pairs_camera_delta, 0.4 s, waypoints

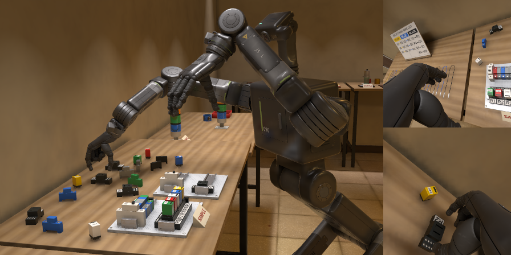R -333 146 1537, 3 98 21, -98 -1 18, 37, tips 15 11 124, 15 82 125, 7 43 74, -10 40 66, -21 39 60. L 7 -47 1046, 3 98 20, 92 -10 39, 96, tips 15 12 123, 21 -106 124, 4 -106 125, -13 -107 122, -28 -104 102. Base. Camera 502, -3 -98 -20

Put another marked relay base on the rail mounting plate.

R: position x=+1 y=+1 z=-1 rotation rx=-0.1 ry=+0.0 rz=+0.2 grip=-3 thumb thumb_x=+0 thumb_y=+3 thumb_z=+0 index index_x=+0 index_y=-3 index_z=+0 middle middle_x=+0 middle_y=+0 middle_z=+0 ring ring_x=+0 ring_y=+0 ring_z=+0 little little_x=+0 little_y=+0 little_z=+0 | L: position x=+1 y=+0 z=+0 rotation rx=+0.0 ry=+0.0 rz=+0.1 | base forward=+0 left=+0 turn_left=+0.0
